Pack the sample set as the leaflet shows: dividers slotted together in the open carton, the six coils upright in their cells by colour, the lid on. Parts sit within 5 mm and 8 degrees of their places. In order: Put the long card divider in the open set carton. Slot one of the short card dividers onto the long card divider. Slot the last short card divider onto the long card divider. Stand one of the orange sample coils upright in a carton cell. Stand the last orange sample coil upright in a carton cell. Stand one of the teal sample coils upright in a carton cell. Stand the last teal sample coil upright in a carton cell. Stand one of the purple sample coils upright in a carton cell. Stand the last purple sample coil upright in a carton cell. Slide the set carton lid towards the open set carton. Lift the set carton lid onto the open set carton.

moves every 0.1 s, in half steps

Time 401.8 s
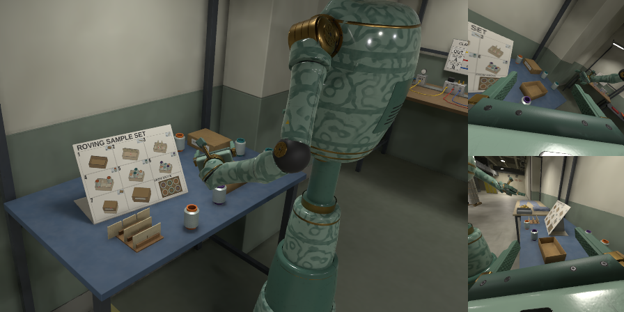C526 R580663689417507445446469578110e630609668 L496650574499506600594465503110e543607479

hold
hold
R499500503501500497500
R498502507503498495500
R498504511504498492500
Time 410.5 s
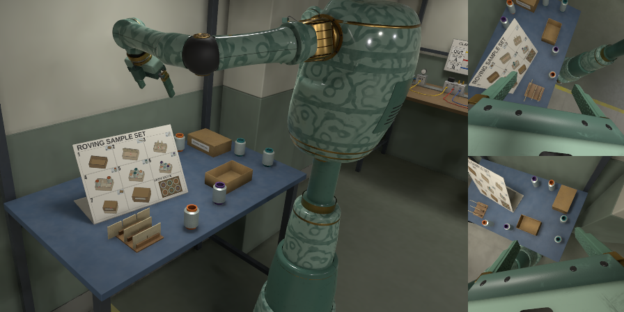C526 R559599703450587505511500599110e659547694 L447600565527586543585500447110e484553491

L489488485497496503500
hold
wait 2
R500500500
R500504500e500508500 L502504499e500504500
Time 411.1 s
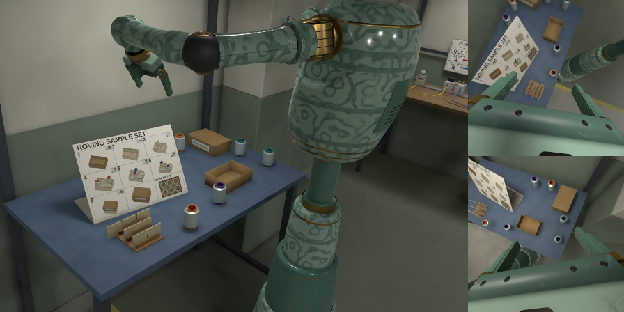C526 R559600703450587505511500599110e659547694 L446600564526587543585500448110e485552490

R502512499e500516500 L502512499e500514500
R502520499e500524500 L500518500e500522500
R500524500e500530500 L500524500e501528502
R500530500e500534500 L500530500e500534500
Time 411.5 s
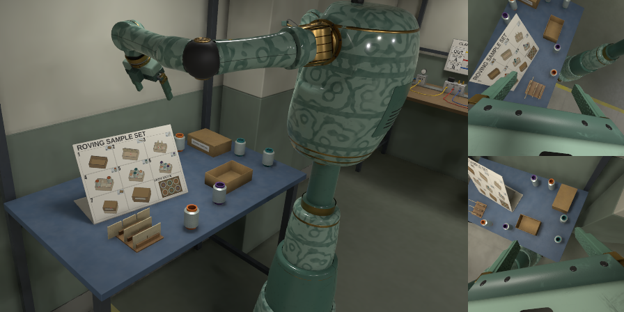C526 R559603703450587505511500599110e659551694 L446603564526587543585500448110e485556490

R500538500e500540500 L502538499e500540500
R500542500e500546500 L502544499e500546500
R502548499e500548500 L500548500e500546500
R502550499e500550500 L500550500e501548502
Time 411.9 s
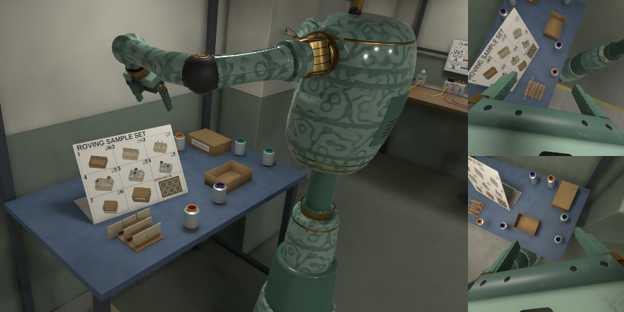C526 R559613703450587505511500599110e659561694 L446613564526586543585500448110e485566490

R500546500e500546500 L500544500e500544500
R500540500e500542500 L502540499e500542500
R500536500e500540500 L501538497e500540500
R501534497e500536500 L501534497e500536500
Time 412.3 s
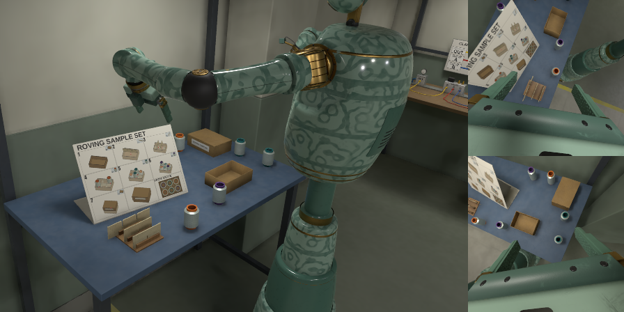C526 R559622703450587505511501599110e659570694 L447622564526586543585500448110e485575490

R501528497e500532500 L500528500e498532501
R500534500e500536500 L500534500e498536501
R500538500e500542500 L500538500e498540501
R500540500e500544500 L500540500e498542501
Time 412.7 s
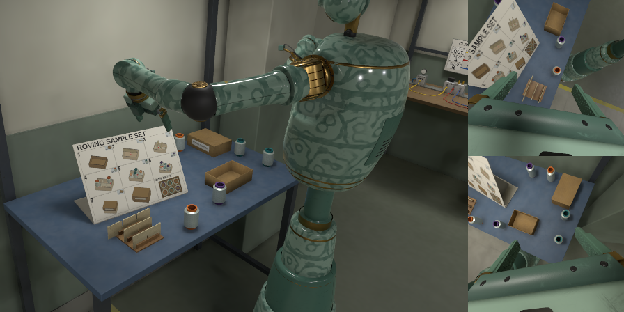C526 R559630703450587505511500599110e659578694 L446630564526586543585500448110e485583490

R502544499e500544500 L500542500e498544501
R502546499e500546500 L502546499e498546501
R500542500e500546500 L502544499e500546500
R500536500e498540501 L500536500e498538501
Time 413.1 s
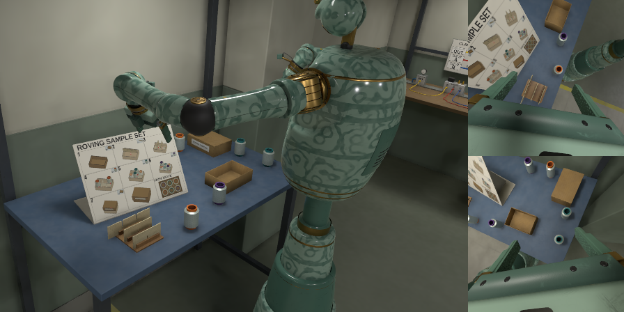C526 R559639703450587505511501599110e659588694 L446639564526587543585500448110e484592490

R500536500e500536500 L500534500e498536501
R502534499e500536500 L502534499e498538501
R502532499e500534500 L502532499e498536501
R500532500e498534501 L502532499e498534501
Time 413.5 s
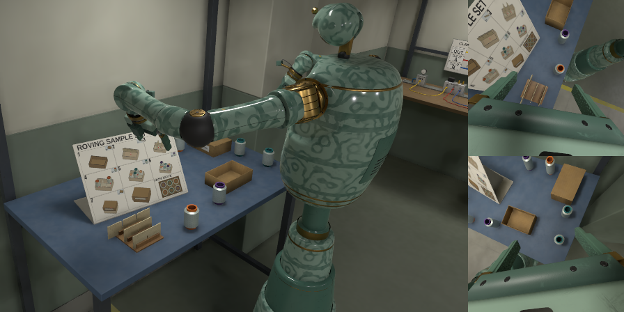C526 R559646703450587505511500599110e659595694 L446647564526587543585500448110e484600490

R500532500e499532503 L500532500e498532501
R500534500e499536503 L500536500e498534501
R500538500e501540502 L500538500e498538501
R502536499e499538503 L502536499e498538501
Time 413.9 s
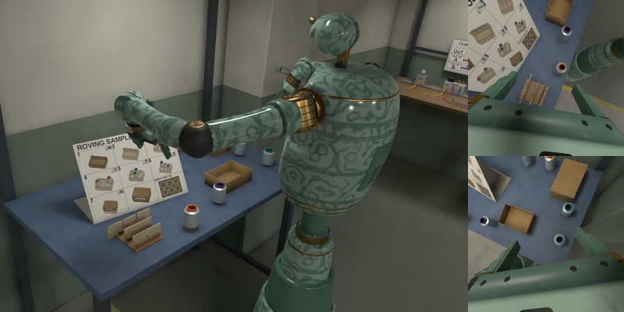C526 R559654703450587505511501599110e659603694 L446654564526586543585500448110e484608490

R502536499e499538503 L502536499e498538501
R500536500e499538503 L500536500e498538501
R500538500e499538503 L500538500e498538501
R500538500e499536503 L500538500e498538501
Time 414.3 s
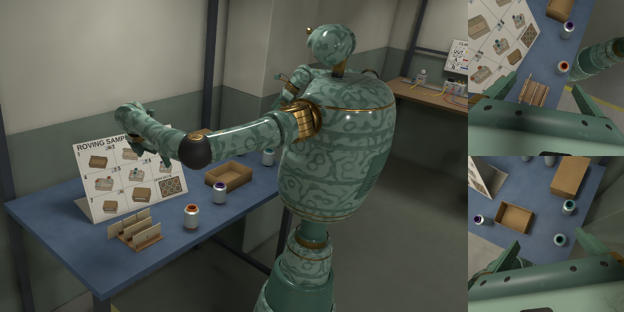C526 R559662703450587505511500599110e659611695 L446662564526587543585500448110e484616489

R500534500e499536503 L500534500e497536499
R501540497e499540503 L501540497e497540499
R501544497e499542503 L502542499499500498500e497544499
R500544500e499542503 L500542500e496546501
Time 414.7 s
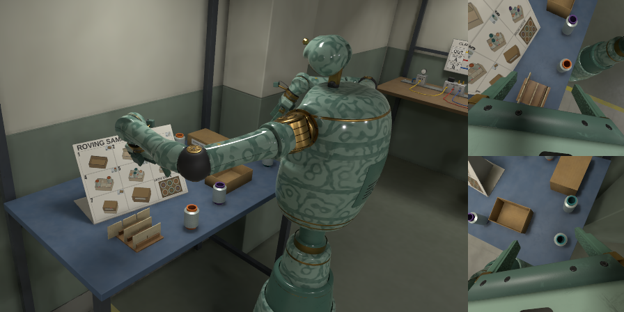C526 R559671703450587505511500599110e659620695 L446671564526586543585500448110e483624489

R501542502e499544503 L500542500e497546499
R500546500e499546503 L502548499e499546498
R502540499e499540503 L502540499e499542498
R502536499e499536503 L500536500e497538499
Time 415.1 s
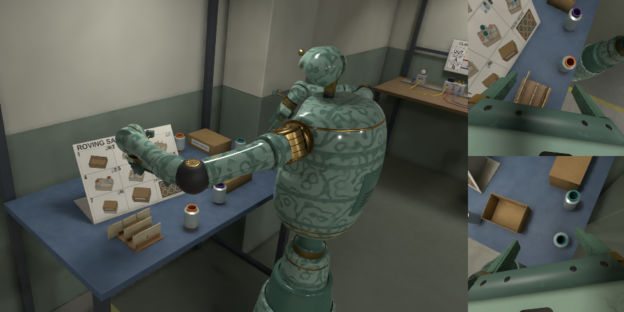C526 R559680703450587505511501599110e659629695 L446680564527586543585499448110e483634489

R500538500e499538503 L500540500e497540497
R500546500e497542503 L500544500e497546497
R500544500e499542503 L500542500e499546496
R501540497e499540503 L500540500e499544496
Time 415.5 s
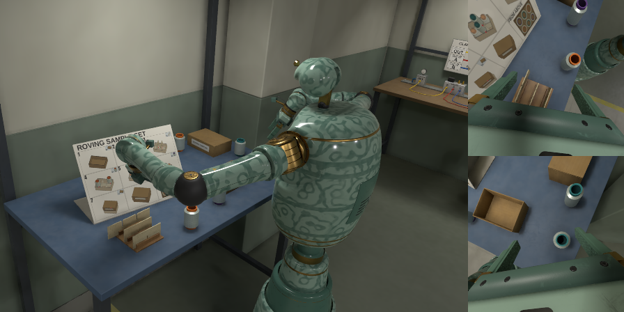C526 R559689703450587505511501599110e659637696 L446689564527586543585499448110e482643488

R502532499e499536503 L502532499e499542496
R500526500e499530503 L502526499e499534496
R500518500e499522503 L502520499e500524500
R502512499e500512500 L499512498e500514500
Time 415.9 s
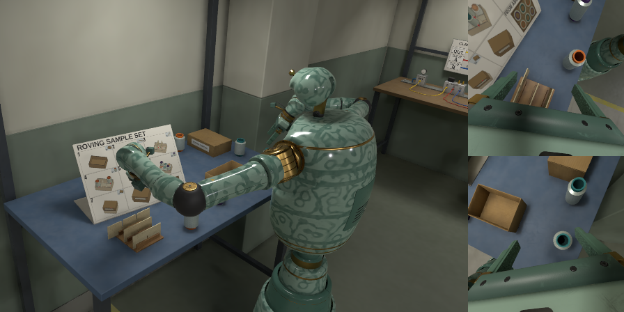C526 R559695703450586505511500599110e659644696 L446695564527586543585500448110e482650488

L501506497501500502500e501506497
hold
hold
hold
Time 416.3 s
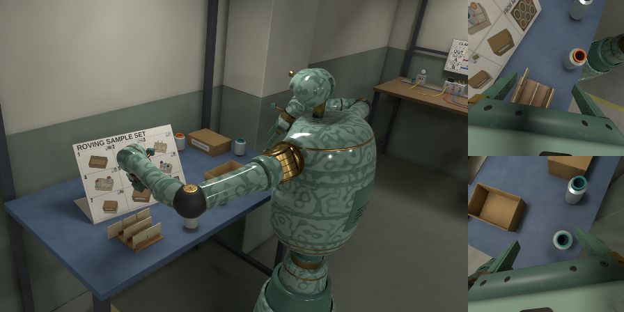C526 R559696703450587505511500599110e659644696 L447696564526587543585500448110e482651487

L482510496499504498460
L461522492500508500460
L440536486500512500460
L424548481498514501470
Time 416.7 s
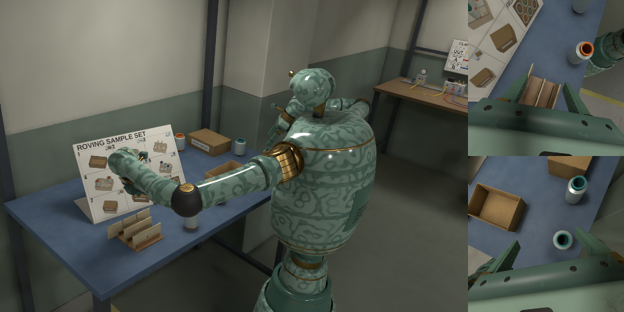C526 R559696703450587505511501599110e659644696 L439700562529586542582500443059e479654493

L420554481498516501500
L422556482498514501500
L438546485499512503500
L458532489499508503500
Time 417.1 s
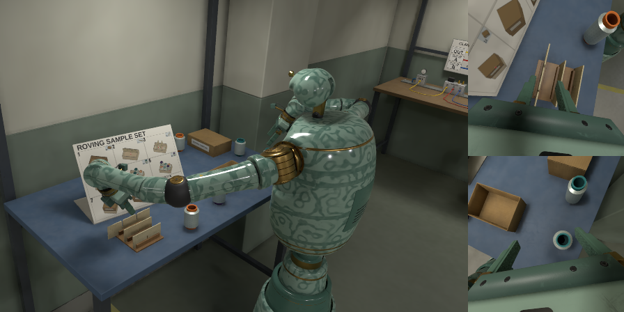C526 R559696703450587505511500599110e659644696 L423711559534586538576499435039e472657510

L478516493499504503500
hold
hold
L500500500
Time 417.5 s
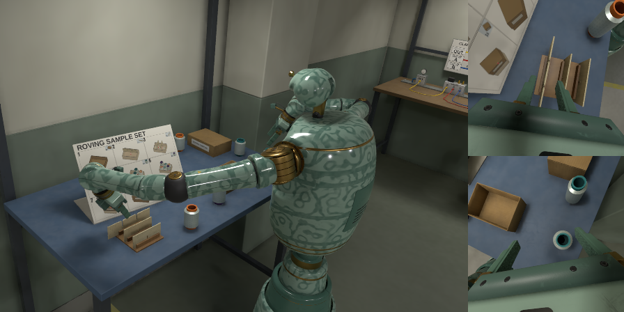C526 R559696703450587505511501599110e659644696 L420713558534587537575500434039e470657515

L503504501
L509516508
L516528516
L520540521
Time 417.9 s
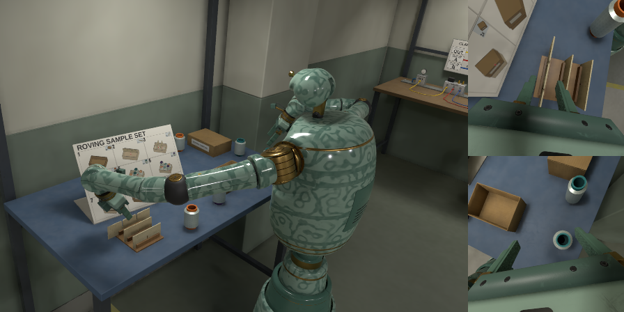C526 R559696703450587505511501599110e659644696 L422717560533587537575500434039e471659514

L520546521
L517542520
R499500498502500499500 L514534516
L509520508
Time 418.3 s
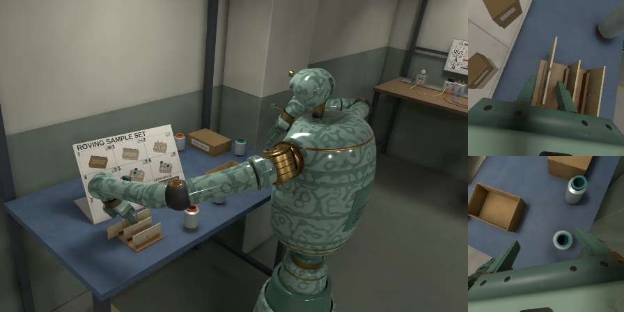C526 R559696703450587505511500599110e659644696 L425725563533587537575500434039e472664514

hold
hold
L500498500500500500460
hold
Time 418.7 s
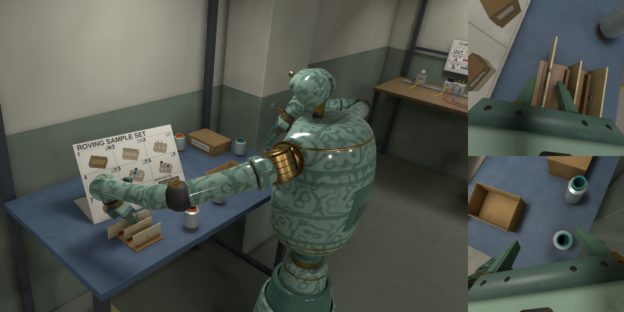C526 R559696703450587506511500599110e659645696 L426726564533587537575500434026e472664514

hold
hold
hold
hold
L500476500
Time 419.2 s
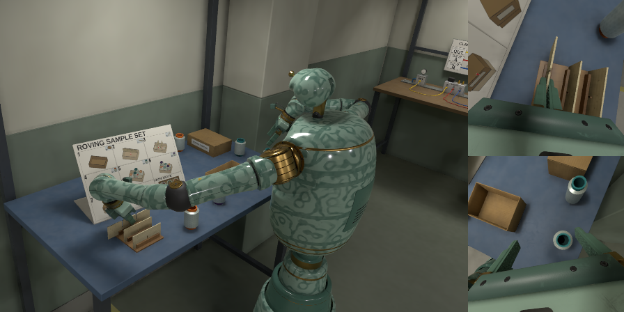C526 R559696703450587506511500599110e659645696 L426726564533587537575499434002e472664514

L503450501
L505426503
L510414509
L531428534500500500500
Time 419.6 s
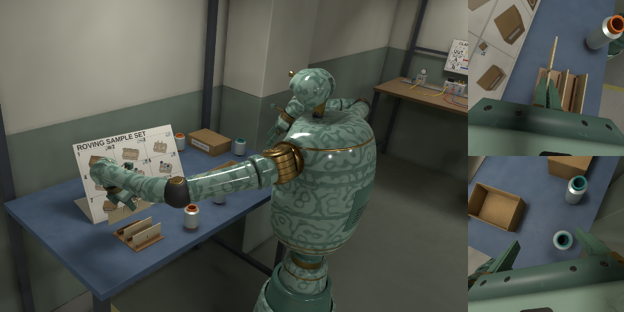C526 R559696703450587506511500599110e659645696 L428710566533587537575500434002e472658509

L555454562
L569476578500500500500
L573488583
L573494585500500500500
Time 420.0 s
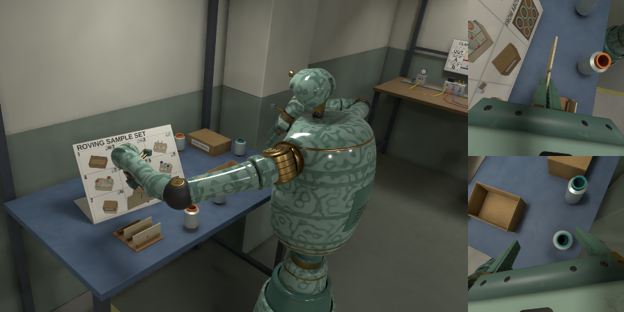C526 R559696703450587506511500599110e659645696 L442705582532588536575500434002e473658507

L573496583
L573498585500498500500
L575500584
L574500582500500500500e496528546
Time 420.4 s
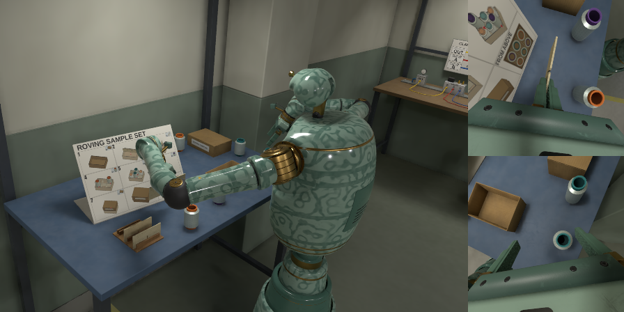C526 R559696703451587506511500599110e659645696 L458705600531588536576500435002e472662513

L573500583
L573500583498500501500
L573502583
L574502582501498502500
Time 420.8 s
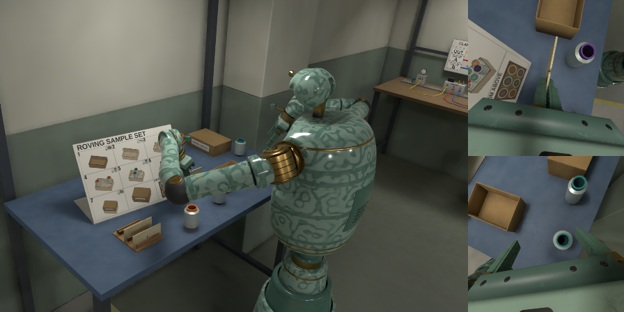C526 R559696703451587506511500599110e659645696 L474706618531589535576499435002e471667527

L574502582501498502500
R502498499 L573502583
L573504583498500501500
L572504581
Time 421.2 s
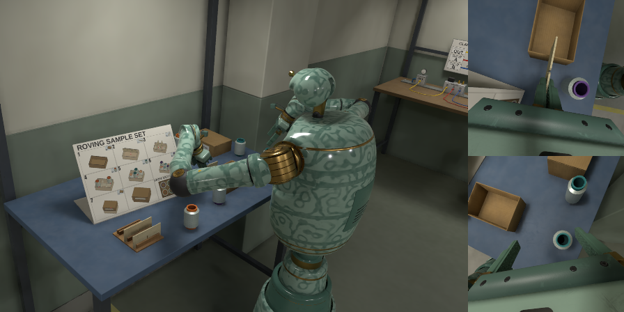C526 R559696703451587506511500599110e659644696 L490706635530589534576499435002e472670543

L574506582501500502500e523516585
L572506581e529516585
L572508581501498502500e533510586
L569506580499498503500e537502585
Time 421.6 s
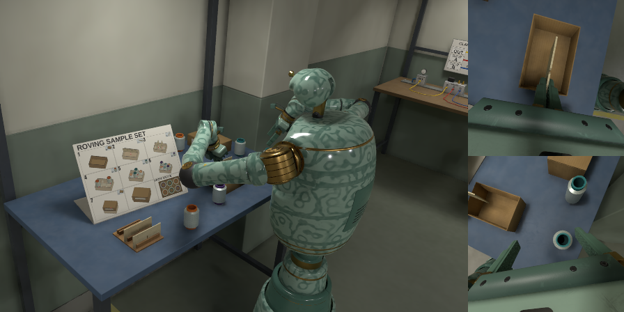C526 R559696703451587506511500599110e659644696 L505708653529590534577499436002e478672562

L566506575e542500579
L554506560
L538506542
L518504521
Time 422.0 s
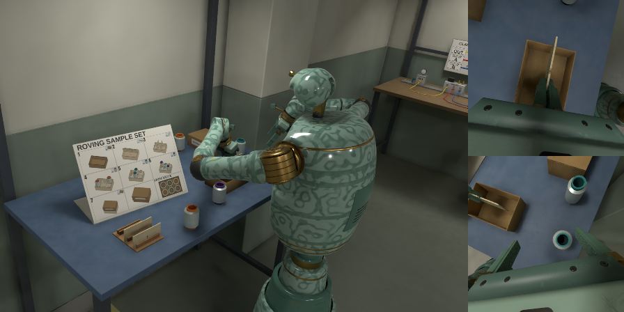C526 R559696703450587506511500599110e659644696 L516709665529590533577499436002e486672575

L504500507
hold
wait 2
L504502499
L506504498
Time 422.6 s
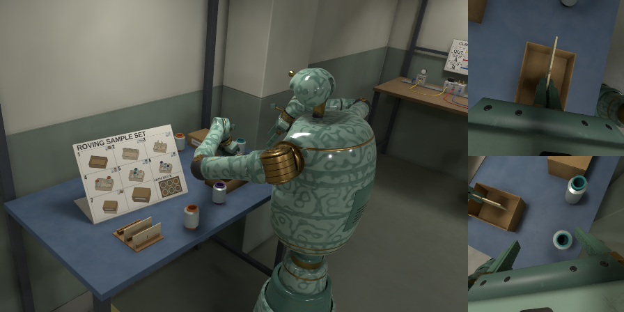C526 R559696703450587506511500599110e659644696 L516710665529590534577500436002e487672576

L506508498
L504510499
L502510499
L500508500
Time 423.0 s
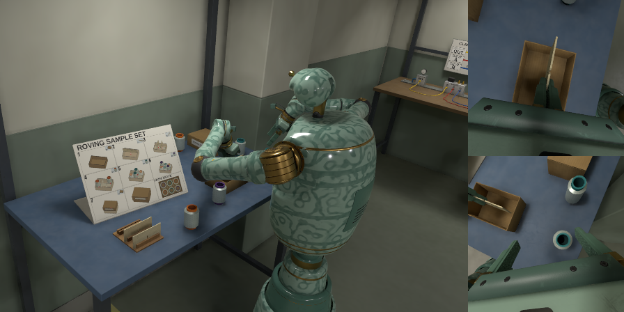C526 R559696703450587506511500599110e659644696 L517712665529590534577500436002e487673576

L500506500
L503506501
L503506501
L503506501
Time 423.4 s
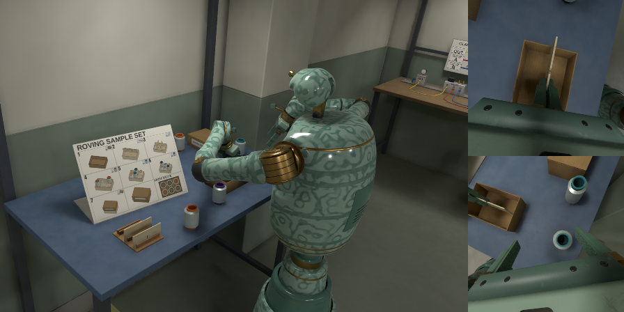C526 R559696703450587506511500599110e659644696 L517713665529590534577500436002e488674576

L500508500
L500512500
L499520498502500499500
L499526498505500496500
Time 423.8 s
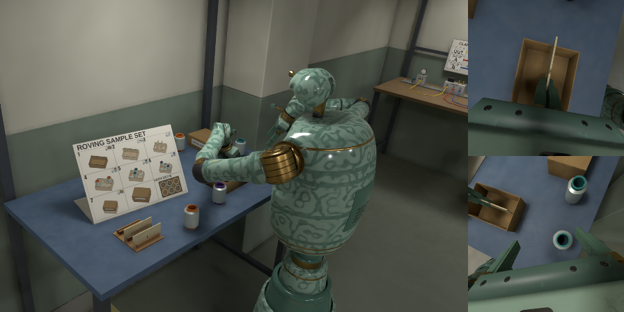C526 R559696703450587506511500599110e659644696 L517716665529590534577500436002e489676576

L499532496507500496500
L499538498507500496500
L499538498505500496500
L499530498
